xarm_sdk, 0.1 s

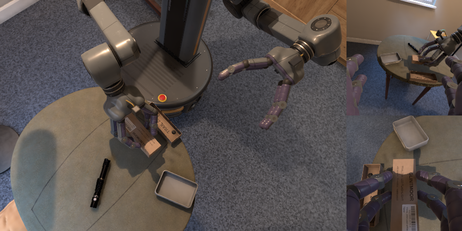R 539 364 77, 4 58 -81, 100 -8 0, 42, tips 22 -31 176, 22 31 176, -22 33 176, -22 -33 176. L 311 532 241, 90 -16 -40, -9 -98 18, 151, tips 22 88 176, 22 -88 176, -22 -88 176, -22 88 176. Camera 731 563 894, -35 -19 -92, -67 74 10
right.set_servo_cartesian([539.2, 363.8, 77.4, -179.7, -35.5, 85.2])
right.set_gripper_position(238)
right.move_thumb(22.1, -31.0, 176.2)
right.move_index(22.1, 30.6, 175.9)
right.move_middle(-22.1, 32.9, 176.2)
right.move_ring(-22.1, -32.6, 176.4)
left.set_servo_cartesian([311.0, 532.4, 241.0, 156.2, -63.9, 16.4])
left.set_gripper_position(850)
left.move_thumb(22.1, 87.6, 175.9)
left.move_index(22.1, -87.7, 175.8)
left.move_middle(-22.1, -87.7, 175.8)
left.move_ring(-22.1, 87.7, 175.8)

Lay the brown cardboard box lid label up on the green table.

right.set_servo_cartesian([551.4, 361.7, 56.2, -180.0, -35.6, 85.2])
right.set_gripper_position(242)
right.move_thumb(22.1, -31.2, 176.2)
right.move_index(22.1, 31.0, 176.0)
right.move_middle(-22.1, 26.9, 175.2)
right.move_ring(-22.1, -25.6, 175.4)
left.set_servo_cartesian([310.9, 532.3, 241.1, 156.1, -63.9, 16.4])
